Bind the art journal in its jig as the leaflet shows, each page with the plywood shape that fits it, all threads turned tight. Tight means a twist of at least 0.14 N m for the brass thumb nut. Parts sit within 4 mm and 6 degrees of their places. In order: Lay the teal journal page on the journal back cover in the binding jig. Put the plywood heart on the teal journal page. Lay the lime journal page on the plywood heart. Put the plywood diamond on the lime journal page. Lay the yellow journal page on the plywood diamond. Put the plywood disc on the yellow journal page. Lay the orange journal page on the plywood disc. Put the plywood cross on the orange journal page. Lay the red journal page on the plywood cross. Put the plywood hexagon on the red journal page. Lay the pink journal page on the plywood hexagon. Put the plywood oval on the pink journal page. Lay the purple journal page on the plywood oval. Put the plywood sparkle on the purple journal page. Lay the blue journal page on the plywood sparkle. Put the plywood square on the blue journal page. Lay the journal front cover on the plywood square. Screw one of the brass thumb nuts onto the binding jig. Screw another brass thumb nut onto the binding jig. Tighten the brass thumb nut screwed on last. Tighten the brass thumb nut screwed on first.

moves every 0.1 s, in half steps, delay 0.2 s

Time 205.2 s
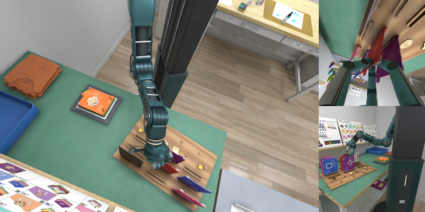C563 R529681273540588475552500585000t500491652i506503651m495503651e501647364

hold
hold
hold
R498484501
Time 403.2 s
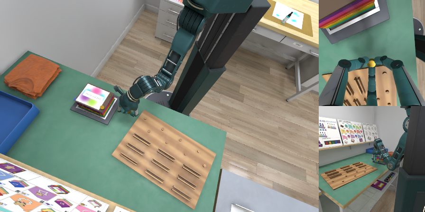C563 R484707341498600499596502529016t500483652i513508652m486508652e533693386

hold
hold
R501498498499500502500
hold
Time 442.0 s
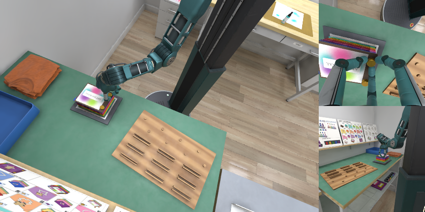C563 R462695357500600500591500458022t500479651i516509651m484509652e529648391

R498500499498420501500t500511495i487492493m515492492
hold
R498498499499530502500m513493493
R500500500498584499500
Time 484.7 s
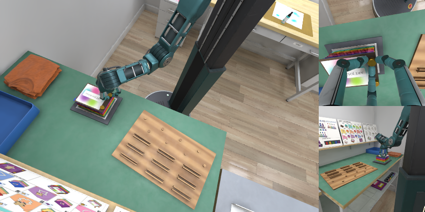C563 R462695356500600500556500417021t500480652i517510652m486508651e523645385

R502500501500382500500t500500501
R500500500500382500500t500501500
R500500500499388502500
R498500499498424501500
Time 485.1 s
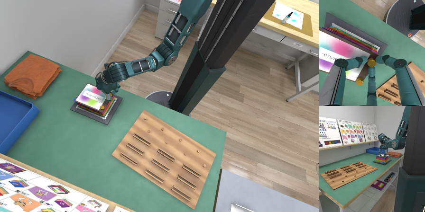C563 R462695356501600501598499481023t500479652i518510651m485509651e531649394

R498500499498464501500
hold
hold
hold
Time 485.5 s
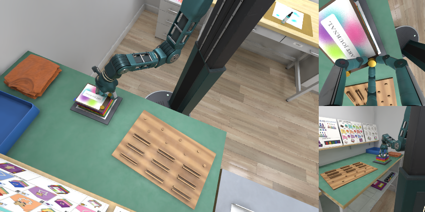C563 R462695357500600501596500526023t500480651i518510651m484509651e533650397

hold
hold
R500502500
hold
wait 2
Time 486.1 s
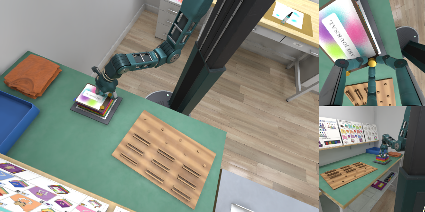C563 R462696356500600500597500526023t500480651i518510651m485509651e533650397

R502500501
Rt500500502i501500502m499501502
Rt500502502i499499502m501500502
Rt500503501i498499501m502499501
Rt500505500i496497500m504498500
Rt500502499i499499499m501500499
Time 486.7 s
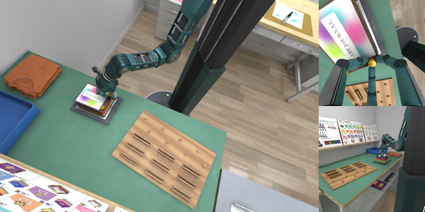C563 R462695356500600500597500526022t500480653i518510653m484509652e533650397

Rt500510495i487493493m512493493
Rt500519490i477487485m523487485
Rt500523487i472484480m528484480
Rt500524485i471483478m529483478
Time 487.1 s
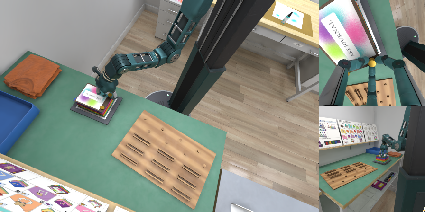C563 R462696356500600500597500526015t500484652i515508651m487507651e533650397

R499500502500502500500t500524486i471483479
R499500502500504500500t500523486m528484479
R500500500500506500500m529484478
R500500500500508500500
R500500500500514500500
R500500500500516500500
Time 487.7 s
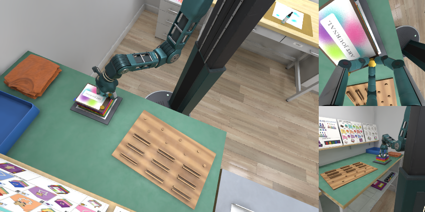C563 R462696356500600500597500523015t500485651i514508651m487507651e533650397

R500500500500512500500
R499500502500508500500
hold
hold
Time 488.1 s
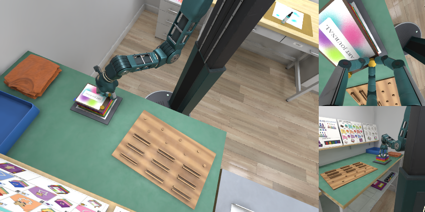C563 R462696356500600500599500515015t500484651i514508651m487507651e533650396

hold
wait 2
R500500500500514500500
R500500500500526500500
R500500500500522500500
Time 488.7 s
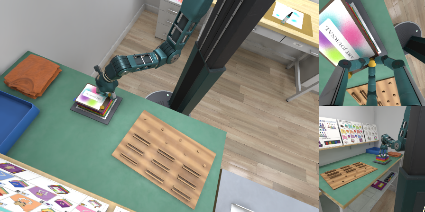C563 R462696356500600500599500512015t500484651i514508651m487507651e532650396

R501500502500514500500
hold
R501500502
Ri470483477
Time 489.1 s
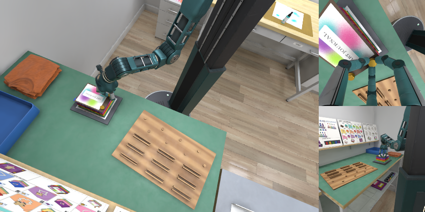C563 R462696356500600500600500501015t500485651i515509652m487507651e532650395

hold
hold
R501500502500512500500
R501500502500524500500t500523486i468482476m529484477
R501500502500522500500
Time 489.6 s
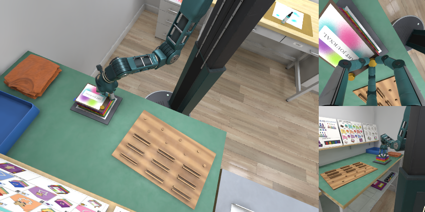C563 R462696356500600500600500498015t500485651i516509652m487507651e532650395

R501500502500512500500
R501500502501506498500
Rm528485479
hold
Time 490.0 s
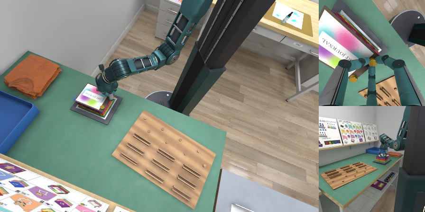C563 R462696356500600500599500488014t500485651i516509652m489507650e531649394

hold
hold
R501500504500514500500
R501500504500524500500m528486479
R501500502500522500500i467481475m528486479
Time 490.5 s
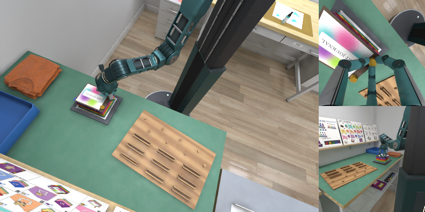C563 R462696356500600500599500485014t500485651i516509652m489507650e531649393

R503500503500512500500m529485479
Ri468482475m529485478
Ri469482476m529485478
R501500502500502500500m529485478
